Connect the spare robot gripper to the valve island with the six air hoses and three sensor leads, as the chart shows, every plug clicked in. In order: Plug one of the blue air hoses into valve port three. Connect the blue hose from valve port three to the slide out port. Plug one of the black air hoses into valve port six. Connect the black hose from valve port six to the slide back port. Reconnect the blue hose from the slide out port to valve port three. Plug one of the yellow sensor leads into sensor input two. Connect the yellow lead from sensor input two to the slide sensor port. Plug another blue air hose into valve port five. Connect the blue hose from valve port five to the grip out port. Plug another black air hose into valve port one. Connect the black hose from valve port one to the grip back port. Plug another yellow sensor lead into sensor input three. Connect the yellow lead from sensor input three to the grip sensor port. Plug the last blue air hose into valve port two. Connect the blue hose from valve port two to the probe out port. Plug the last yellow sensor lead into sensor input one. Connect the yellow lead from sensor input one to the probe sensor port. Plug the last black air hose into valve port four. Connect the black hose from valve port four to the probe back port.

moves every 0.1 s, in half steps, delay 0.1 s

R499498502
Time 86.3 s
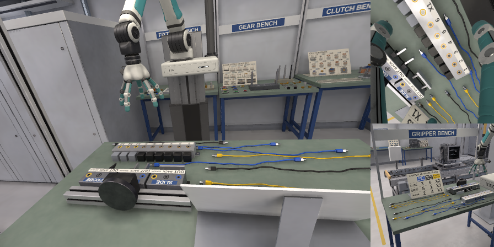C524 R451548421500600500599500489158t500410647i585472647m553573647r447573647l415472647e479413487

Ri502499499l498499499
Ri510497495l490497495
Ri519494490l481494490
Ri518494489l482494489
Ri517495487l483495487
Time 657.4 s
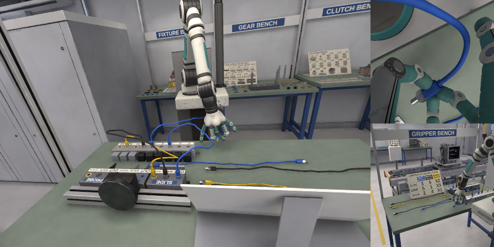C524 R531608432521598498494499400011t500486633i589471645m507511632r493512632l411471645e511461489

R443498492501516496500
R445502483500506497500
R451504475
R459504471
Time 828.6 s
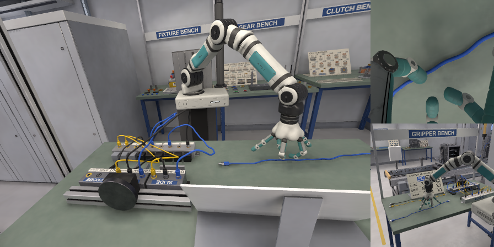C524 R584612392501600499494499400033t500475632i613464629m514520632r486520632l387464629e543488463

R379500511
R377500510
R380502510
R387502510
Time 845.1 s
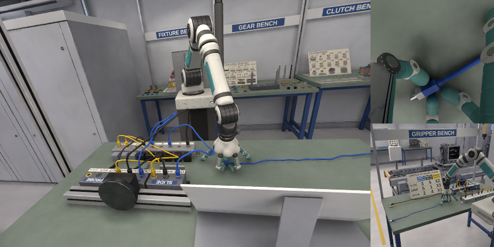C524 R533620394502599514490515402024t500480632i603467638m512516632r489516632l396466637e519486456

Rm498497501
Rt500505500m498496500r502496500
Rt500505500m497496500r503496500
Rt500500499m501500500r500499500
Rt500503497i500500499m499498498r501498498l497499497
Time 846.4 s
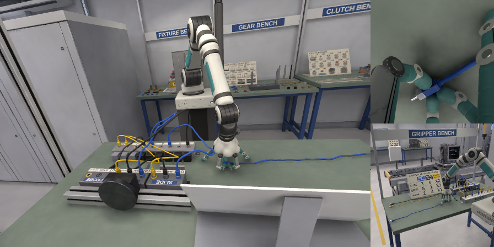C524 R533620394502599515490515402013t500486631i598468641m507512631r493512631l401468641e519486456

R504486505498500499500
R510474517490504500500m497492495r503491494
R515466534483508500500
R517466558480508497500i504499497m497492494l501500500
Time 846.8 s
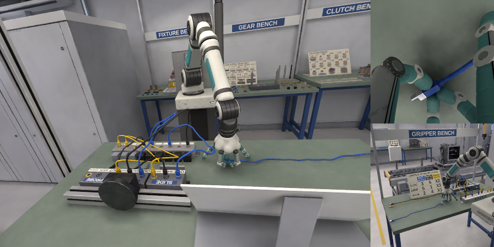C524 R535615398502600508487508401012t500486631i595469643m507512632r493512632l400468640e520479463

R513474575480508493500
R503480585485506486500m497491494l503501502
R490484590493502482500l505502503
R475486589497500480500
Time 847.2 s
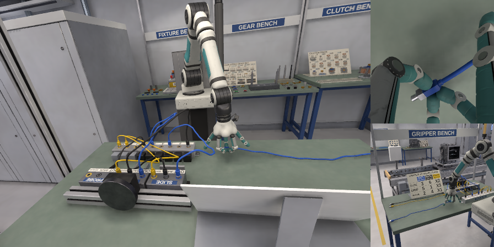C524 R536611417513599497483499401012t500486631i595469643m507512632r493512632l405469643e517468477

R464484583497500480500r503490493l502501501
R453486569498500483500l502500501
R444490551500500487500
R440494523500500493500
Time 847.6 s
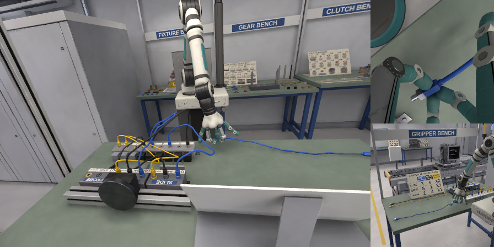C524 R527608429523597495483499401012t500486631i595469643m507512632r493512632l407470644e510462488

R441498498501500496500
R447502480
R459504474
R471504478
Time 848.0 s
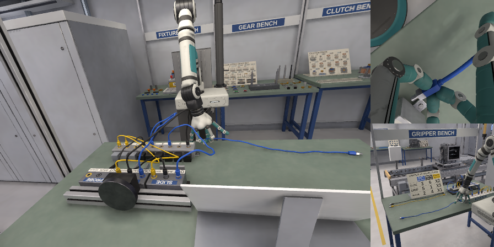C524 R517609426525597495483500401012t500486631i595469643m507512632r493512632l407470644e505463485

R482500487t500509494m498491493r502490493l501501500
R491498496
R497498500499500502500
Rm499490493l503501501
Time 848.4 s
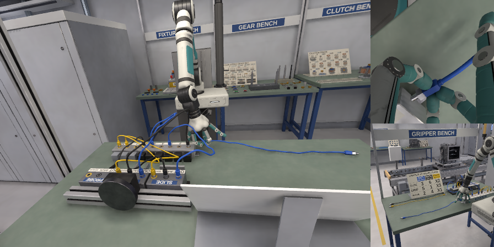C524 R514609424524597495483499401012t500486631i595469643m507512632r493512632l408470644e504464484

hold
hold
R507496508
R519498514503500502500t500508495m499491494r500490494
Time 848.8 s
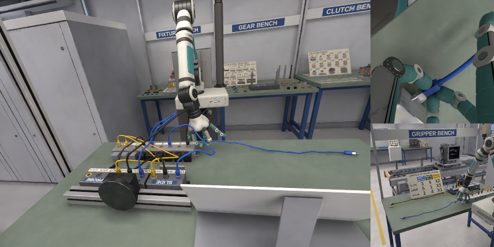C524 R515609425524597495483499401012t500486632i595469643m507512632r493512632l411471645e505464485

R533510520515498514500
R539524525523498525500t500507496m500492495r499491495
R534534521524498528500m501492495
R522540517519498524500
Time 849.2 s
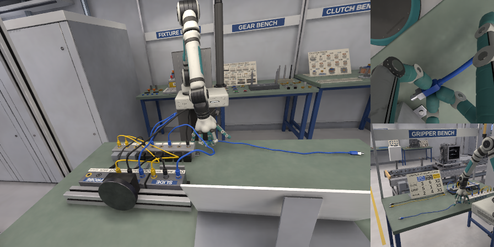C524 R522614429509599509484510402012t500485632i595469643m507512632r492511632l411471645e512466479

R510534510512498514500
R502524504505500504500t500506496m499495496r501494496
R498510503t500503498i502499499m500497498r500497498
R498504503t500499500i501500500m501500500r499500500
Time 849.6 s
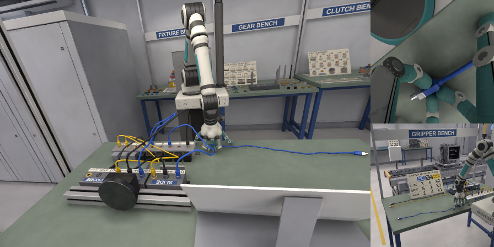C524 R523619430502599515483515403013t500485632i595469643m507512632r492512632l410471644e515470474

Rm501500500
Rt500499500i499500501m501501500r499501500
Ri501500499
Rt500498500m502502500r498503500l497500499
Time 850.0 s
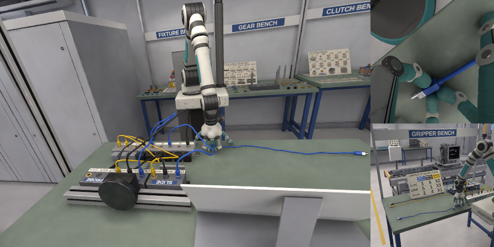C524 R523619430502599515483515403015t500484633i596469643m508513632r491512632l410470644e515470473

Rt500494500i502499498m504505500r496505500l492498496
Rt500495500i510497493l483495490
Ri517495487m503503501l485496490
Ri523493480l485496489
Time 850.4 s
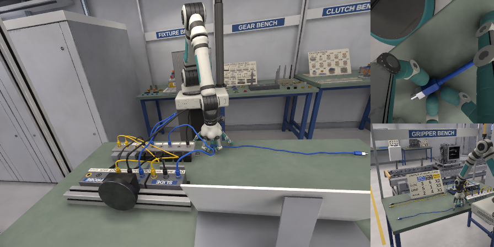C524 R523620430503599515483515403026t500478633i601467639m512517632r488517632l396466637e514470473

R500500503i512496489l492497493
R499502502i504498496
Ri502499498l498499498
Rm501501501r499501501
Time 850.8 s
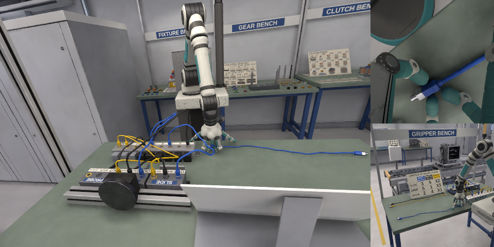C524 R523620430503599514483515403027t500478632i611464631m512517632r488517632l388464630e514470473

Ri503499497
Ri501500499
hold
Rr499502502
R498502503m502502501
Rm502502502
hold
Rt500503500m499499501r500499501
Rt500505500m498497501r502497501
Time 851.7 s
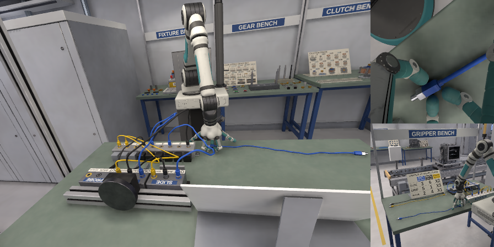C524 R523620431503599514483515402027t500478632i611464631m513517632r488517632l387463629e514470473

Rt500505500m497497501r502497501
Rt500505500m497497501r502497501
Rt500505500m497497501r502497501
Rt500499500m500500501r502497501
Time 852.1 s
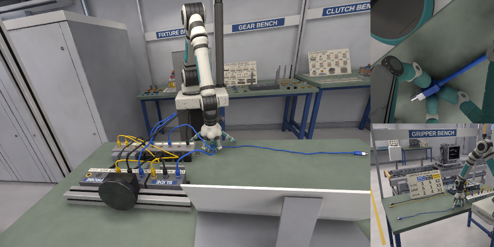C524 R523620430503599514483515402016t500485633i611464631m509513633r491513633l387463629e514470473

Rt500502498i501500499m499499499r501499499l501500501
Rt500505496i498500501m498496497r502497497l505502504
Rt500509493i495501504m496494495r503496495l506502505
Rt500508494i494502505l506502505
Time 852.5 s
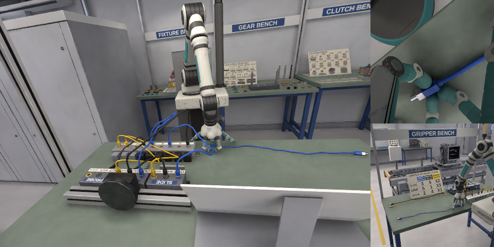C524 R523620431503599514483515403014t500485632i607465635m509512631r492512631l391465633e515470473

Ri495502504r503495496l506502505
Rt500507496i497501502r502495497l506502505
Rl506502504
Ri499500500l506502504
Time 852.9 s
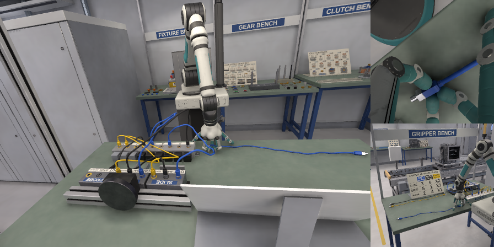C524 R523620431503599515483515403014t500486632i599468640m508513631r492512631l398467638e514470473

Rl506502504
Rt500504497i499500501m499497498r501497498l503501502
Rt500501500i501500499m500499500r500499500l499500500
Rt500499500m501500500r500501500l499500499
Rm500501500l499500499
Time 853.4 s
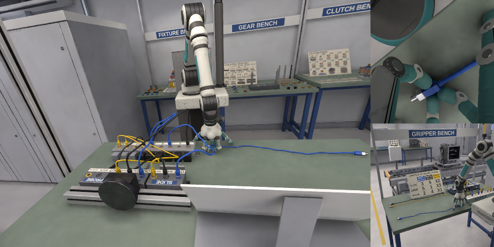C524 R523620431504599515483515403015t500485632i599467640m509513632r492513631l398467639e514470473

Rt500499499i505499497m501501499r499501499l499500499
Ri500500501m501501500r499501500l499500500
R499500502t500496500i499500501m503503500r497503500
Rt500496500i497501502m503503500r497503500l501500501
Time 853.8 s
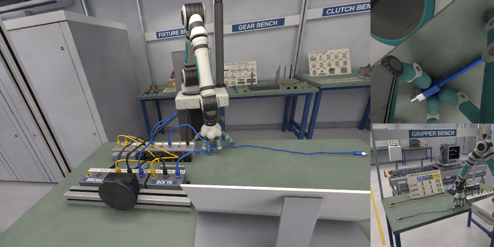C524 R523620431503599515483515403017t500483632i602467639m509514631r491514631l397467637e514470473

Rm503504500r497503500
Ri498501501m502503501l504501503
R499500502493500502500t500501500i497501502r498502501
R499500502478500503500t500501500i498501502l505502502
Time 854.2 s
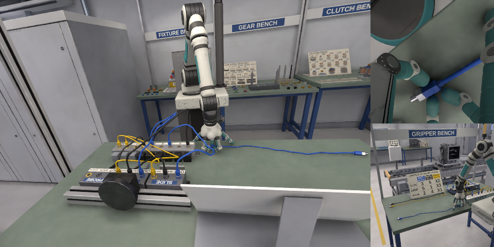C524 R523620431503599514483515402025t500480632i600467640m512517630r488517630l398467638e515470474

R498500503469500504500i498501501r500500501l505502503
Ri495503503m499498500r502498500l503502501
Rt500502501i512497490m500499501r500499501l490498491
R500506500497500500500t500504501m498497501r502497501
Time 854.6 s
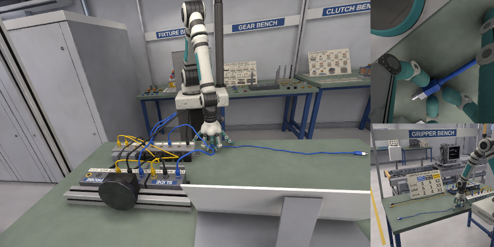C524 R523619430501600500483500401025t500481632i600467640m512517631r488517631l397466637e515467478

R499506502t500504501m498497501r502497501
Rt500505500m498496500r502497500l496499497
Rt500499500m497496500r499500500
Rt500502499m499499499r501498499
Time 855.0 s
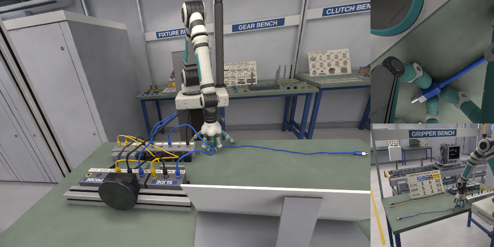C524 R523620430501600499483499401018t500485633i610464631m511515633r489515633l387464629e515467478

Rt500505496i499500500m498497496r503496496l502500502
Rt500508494i496502503m497495495r505494495l505501505
Ri494502505l506502505
Ri495502504m496495496l506502505
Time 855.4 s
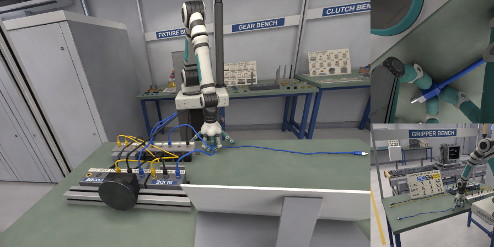C524 R523620430501600499483499401016t500486632i607465634m510514631r491514631l389464631e515467478

Ri495502504r502495498l506502505
Ri495502504m497494497l506502505
Rl506502505
hold
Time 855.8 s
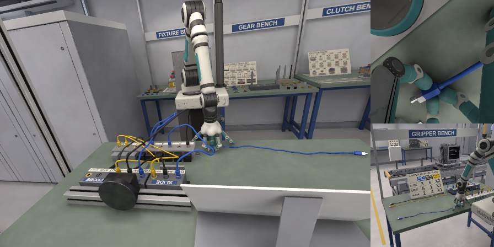C524 R523620430501600499483500401016t500486631i604466637m509514632r491514631l392465634e515467478

R497500500t500509494i496501503m496492494r503493495l506502505
R497494500t500510493r504492494
R494486498498500499500i496501503m496491493l506502505
R491474496498500493500l506502504
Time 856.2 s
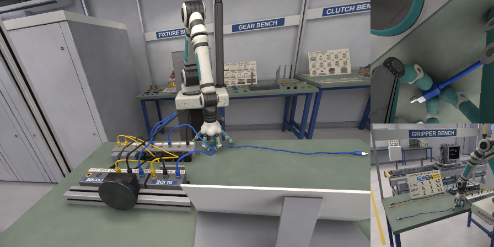C524 R523619430501600500483500401015t500486631i602467639m509514632r491513631l395466637e515467479

R483464492496500485500
R474458491497500478500
R469462484497500475500l505501503
R469472481495500476500r503492495l506502503
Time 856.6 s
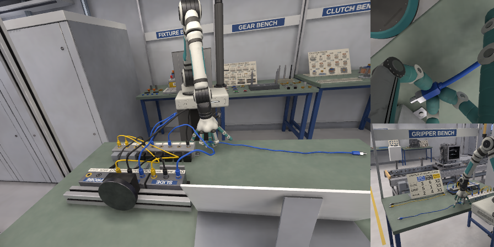C524 R519611427516599497483500402015t500486631i600468640m509514632r491513631l401468640e508463485

R472484484496500482500
R478494489497500490500l504501502
R486498495l504502502
hold
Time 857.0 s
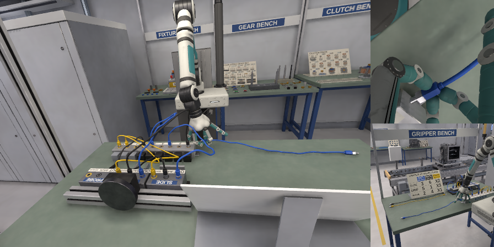C524 R515609425524597495483499402015t500486631i600468640m509514632r491513631l407470643e505464484

R497498500
hold
hold
hold
